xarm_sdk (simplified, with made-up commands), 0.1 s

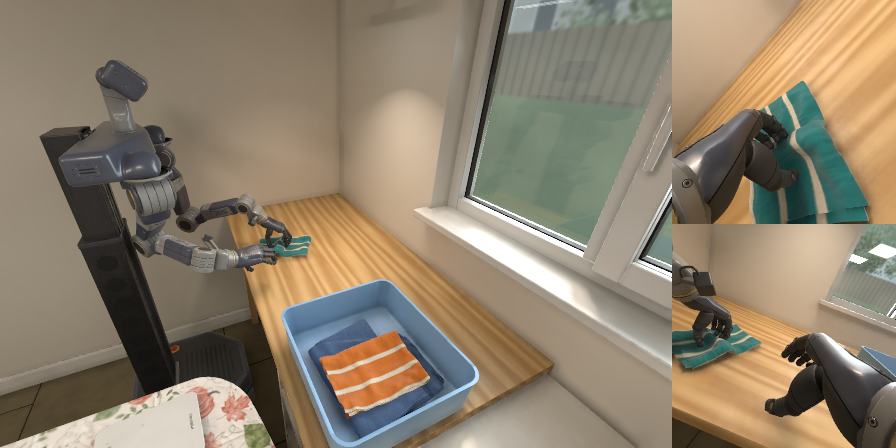R 356 -190 892, 40 38 -83, 90 0 43, 71, tips 15 4 125, 21 89 125, 4 90 125, -13 90 122, -27 88 110. L 474 23 817, 2 0 -100, -97 26 -2, 51, tips 13 -14 124, 21 -79 125, 4 -80 125, -13 -73 122, -27 -76 109. Base. Camera 213 -1161 1542, 37 81 -46, 91 -42 0
right.set_servo_cartesian([356.0, -189.8, 891.7, 152.5, -19.8, 100.0])
right.set_gripper_position(626)
right.move_thumb(15.1, 3.7, 124.6)
right.move_index(20.8, 89.2, 125.4)
right.move_middle(4.4, 89.6, 125.3)
right.move_ring(-12.7, 89.6, 121.6)
right.move_little(-27.0, 87.8, 109.6)
left.set_servo_cartesian([473.6, 23.3, 816.6, -178.7, 0.2, -105.0])
left.set_gripper_position(447)
left.move_thumb(13.2, -14.0, 123.7)
left.move_index(21.1, -79.1, 125.4)
left.move_middle(4.4, -79.8, 125.2)
left.move_ring(-12.6, -73.5, 121.8)
left.move_little(-27.5, -75.5, 109.0)
base.move(0.0, 0.0, 0.0)

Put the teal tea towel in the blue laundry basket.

right.set_servo_cartesian([356.4, -189.8, 891.8, 152.5, -19.8, 100.0])
right.set_gripper_position(624)
right.move_thumb(15.2, 3.6, 124.7)
right.move_index(20.9, 89.1, 125.5)
right.move_middle(4.4, 89.5, 125.9)
right.move_ring(-12.7, 89.8, 121.6)
right.move_little(-28.0, 91.3, 108.0)
left.set_servo_cartesian([463.8, 18.4, 813.0, -179.0, 0.2, -99.8])
left.set_gripper_position(444)
left.move_thumb(15.7, -12.8, 124.5)
left.move_index(21.1, -78.5, 125.4)
left.move_middle(4.4, -78.3, 125.2)
left.move_ring(-12.6, -73.7, 121.8)
left.move_little(-27.4, -75.8, 109.0)
base.move(-0.1, 0.1, 0.0)
